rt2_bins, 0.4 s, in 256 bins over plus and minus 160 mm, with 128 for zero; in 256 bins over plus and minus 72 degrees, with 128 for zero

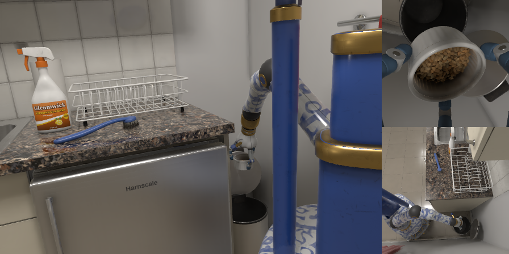R 505 400 642, 26 22 -94, 74 58 34, 84, tips 0 -50 146, 45 26 147, -42 23 146. Camera -665 72 1133, 87 43 -26, 42 -90 -8

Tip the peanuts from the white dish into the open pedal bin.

0 135 132 111 128 128 126 130 128 128 128 128 128 128 128 128 128
